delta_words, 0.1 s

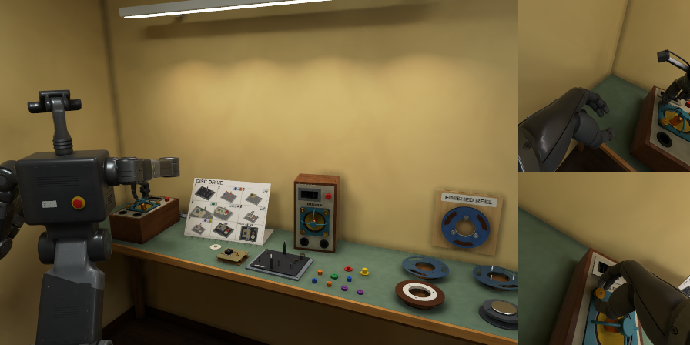R -644 677 2019, 1 100 0, 60 -1 80, 26, tips 15 27 124, 24 67 126, 7 68 126, -10 41 57, -22 41 51. L -888 615 1845, 64 71 30, 42 0 -91, 29, tips 15 -25 124, 24 -68 125, 6 -69 126, -10 -40 66, -21 -39 60. Base. Camera 836, -1 26 96, 100 2 0

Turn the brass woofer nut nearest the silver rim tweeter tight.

R right 1 near 1 ccw 26 open 2t500499500i499502500m500501500r500500506l500498505 L right 0 tipaway 0 open 1t500501500m500500500r500500499l500500500 B500500500
